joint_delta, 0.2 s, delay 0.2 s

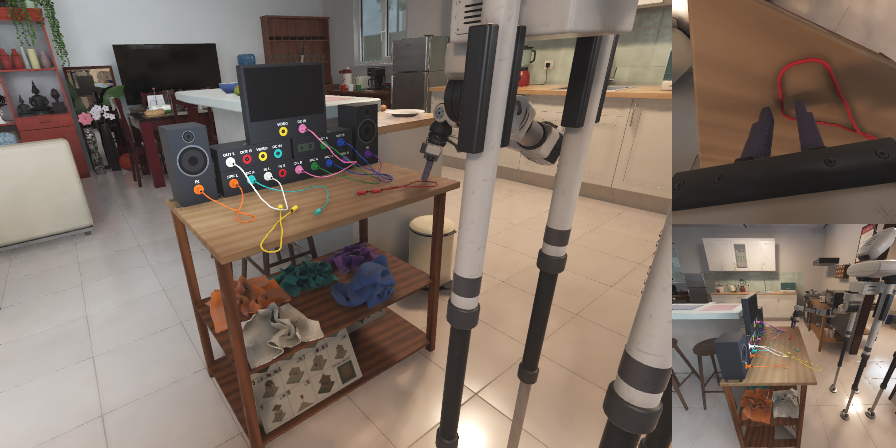R joints 91 65 -81 95 74 -88 -35, 670 -334 825, 21 15 -97, -56 83 0, 26. Torso joints 658. Base. Camera -242 671 1209, 77 -51 -39, -57 -82 -5

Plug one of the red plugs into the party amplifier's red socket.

R502507511515510489500500 B500500500
